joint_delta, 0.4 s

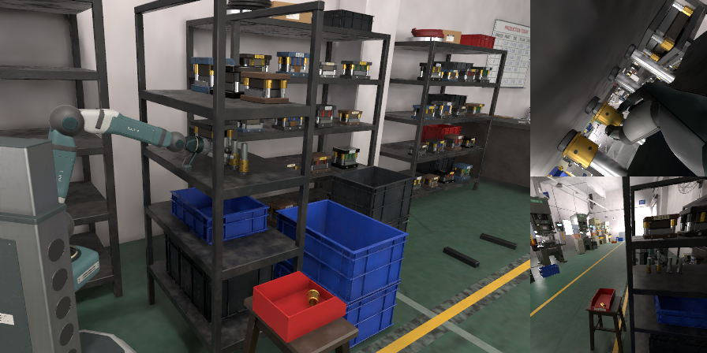R joints 45 5 106 -9 -83, 493 -470 959, 13 -96 -24, 99 14 -2, 12, tips 17 33 124, 16 76 125, 6 44 65. Torso joints 300. Camera -918 -824 1307, 95 15 -28, 17 -98 5

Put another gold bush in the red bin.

R500494484521500488t499523491i502475494m500501498
